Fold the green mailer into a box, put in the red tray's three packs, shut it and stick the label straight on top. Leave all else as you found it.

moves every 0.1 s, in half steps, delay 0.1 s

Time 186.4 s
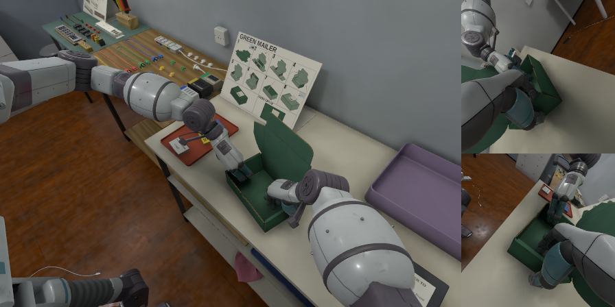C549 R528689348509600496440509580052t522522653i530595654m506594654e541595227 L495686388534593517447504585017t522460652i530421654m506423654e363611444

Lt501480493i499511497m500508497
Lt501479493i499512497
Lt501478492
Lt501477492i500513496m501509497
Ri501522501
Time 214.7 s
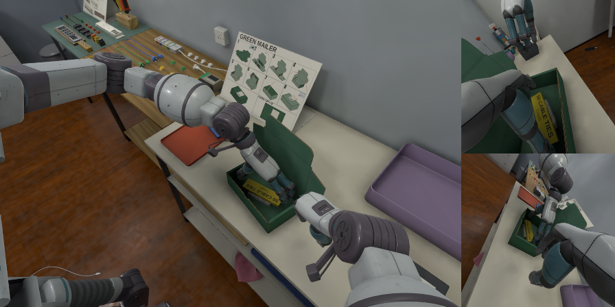C549 R541659321517598511463496593046t521525653i530591655m506591655e528577185 L511679366500600500418500557119t521524646i530360647m506359648e394613439

L469444515500478500500t500495503i500505503m500505503
L446456532500458500500t500491505i499508505m500509505
L435466547500448500500t500490506i500511506m500511506
L437474556500448500500t500490505i500511505m500511504e417492516
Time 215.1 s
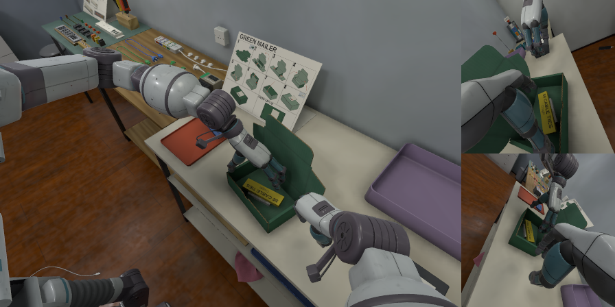C549 R541660321517598511463496593046t521525653i530591655m506591655e528577185 L503668371500600501407500538119t521519649i530365651m506365652e386609443

L443488565500448500500t500490503i500512503m500511502e421492512
L449496570500448500500t500489502i500511501m500511500e424496506
L449502573500448500500t500491501i500509500m500511500e429496503
L449502576500448500500t500491500i500509500m500511500
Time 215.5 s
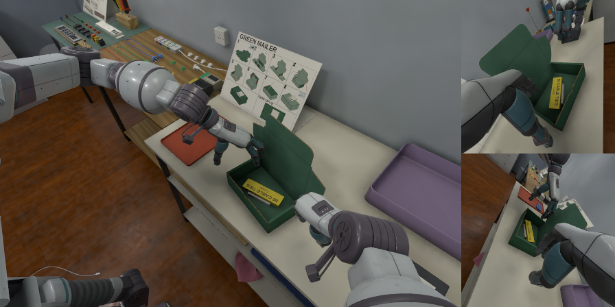C549 R541659321517598511463496593046t521525653i530591655m506591655e528577185 L491665385501600500400501498105t521506653i530380655m506379655e368608445

L449502576501448501500t500491500i500509500m500511500
L452500576501450501500t500490500i500511500m500511500
L457502582501454501500t500490500i500510500m500510500
L463504591501462501500t500490500i500504500m500505500e451476503
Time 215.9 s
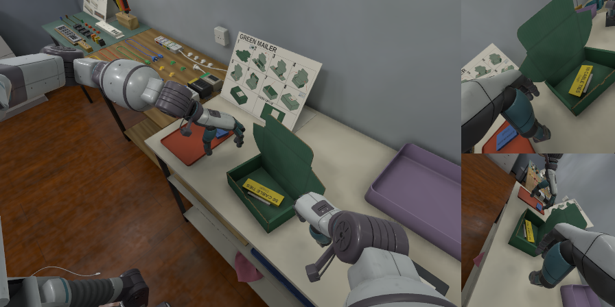C549 R541659321517598511463496593046t521525653i530591655m506591655e528577185 L480665402501600500408500460081t521494654i530392655m506393655e354607445

L469506605501478501500t500498500i500504500m500504500e448462506
L478508616t500498500e448456506
L482512622t500498500
L485516622
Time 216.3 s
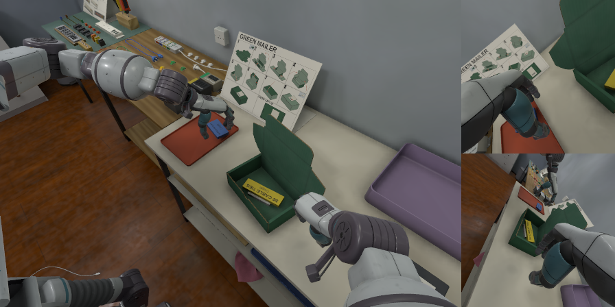C549 R541659321517598511463496593046t521525653i530591655m506591655e528577185 L474667425500600500414500448070t521489654i530397655m506398655e342600446

L485536614t500500499i500501500
L486550601t500497500i500504500m500502500
L493536561t500499500i500501500m500500499
L498512520m500499500
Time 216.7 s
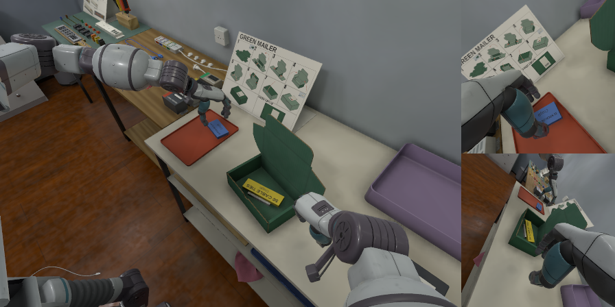C549 R541660321517598511463496593046t522525653i530591655m506591655e528577185 L471675449500600500414500448066t521486653i530400655m506399655e336596446

Li500498500m500499500
L500500497
hold
hold
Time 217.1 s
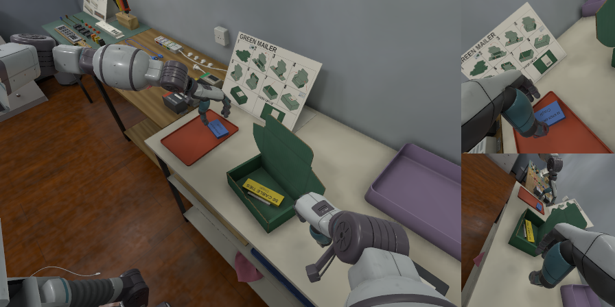C549 R541659321517598511463496593046t521525653i530591655m506591655e528577185 L471675449500600500414500448067t521486653i530398655m506398654e335596445

L499532501
L497558503e508516497
L499554501
L501532501
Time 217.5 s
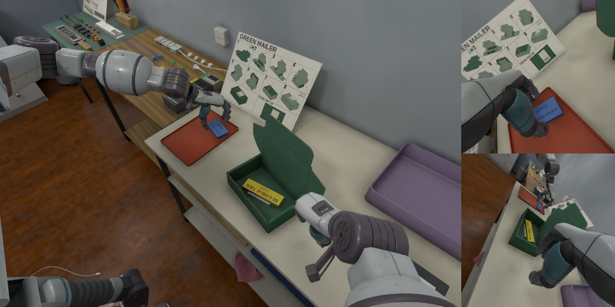C549 R541660321517598511463496593046t521525653i530591655m506591655e528577185 L470683450500600500414500448067t521486653i530398655m506398654e336598445

L500526497
L499524499t500498500i500502500m500502500
L499516501t500495500i500505500m500505500
L501506501t500492500i500508500m500508500
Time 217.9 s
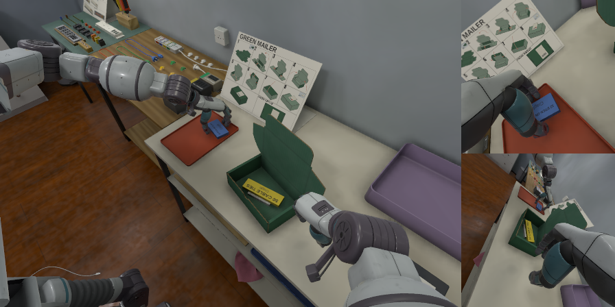C549 R541659321517598511463496593046t521525653i530591655m506591655e528577185 L470689450500600500414500448065t521485654i530399655m506399654e337601444

L500502500t500489500i500510500m500510500
Lt500499500i500501500m500501500
Lt500496499i500503499m500501499
L500500500t501491498i500505499m500502499
Lt501489498i500507499
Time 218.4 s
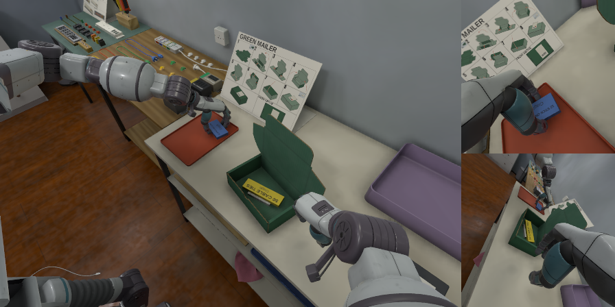C549 R541659321517598511463496593046t521525653i530591655m506591655e528577185 L470689450500600500414500448053t521479654i530405655m506405654e337601444

L500498500t501489498i500508499m500505499
L500490500
L500478500
L500460500t500489499
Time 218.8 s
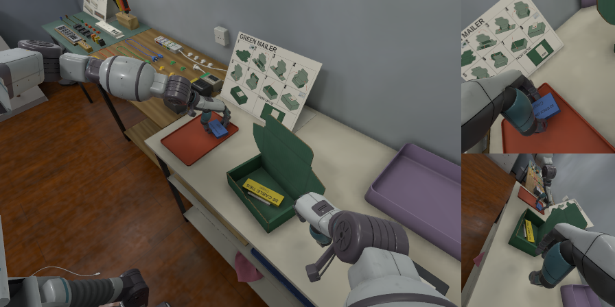C549 R541660321517598511463496593046t521525653i530591655m506591655e528577185 L470688450500600500414500448050t522477653i530407655m506406654e337601444

L500450500
L500466500
hold
hold
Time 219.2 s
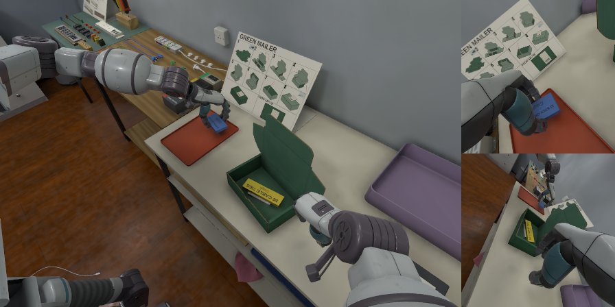C549 R541659321517598511463496593046t521525653i530591655m506591655e528577185 L470680450500600501414500448050t521477653i530407655m506406654e336597445

hold
L507464463
L511432426500504500500
L511436415500520500500e505482507
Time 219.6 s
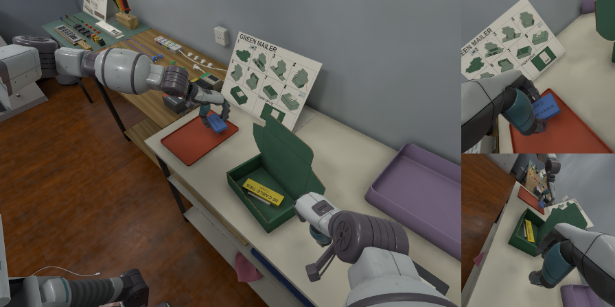C549 R541660321517598511463496593046t522525653i530591655m506591655e528577185 L471678447500600500414500448050t521477653i530407655m506406654e336597445

L509464419499540501500e505482507
L511482420499550501500e506488505
L511490420500552500500e510492504
L511490420500554500500
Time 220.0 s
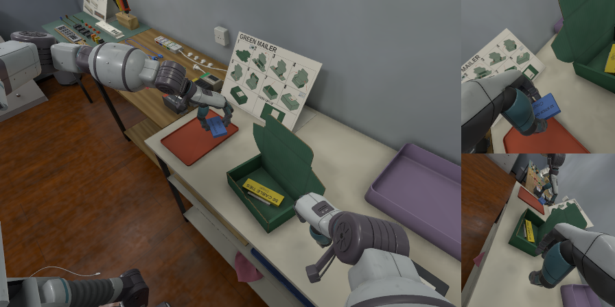C549 R541659321517598511463496593046t521525653i530591655m506591655e528577185 L473668429500600501404500471050t521477653i530407655m506406654e337594446

L511492417497554500500
L518492416497554500500
L528494417499550501500
L546498412499542501500
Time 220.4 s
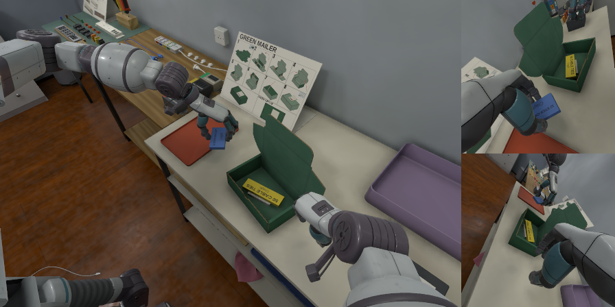C549 R541659321517598511463496593046t522525653i530591655m506591655e528577185 L476666411500600501401500511050t521477653i530407655m506406654e342594447

L563502403497534500500e596532502
L574502399497530500500e609534497
L578500403500530500500e614534491
L575502403500530500500e615532484
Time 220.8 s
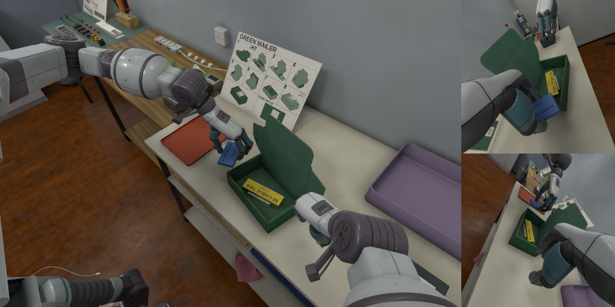C549 R541660321517598511463496593046t521525653i530591655m506591655e528577185 L488666391500600500407500538050t521477653i530407655m506406654e361601448

L575508406500526500500e615530478
L580524422500520500500e609532470
L580544440499512499500e595538465
L554554468e553534472
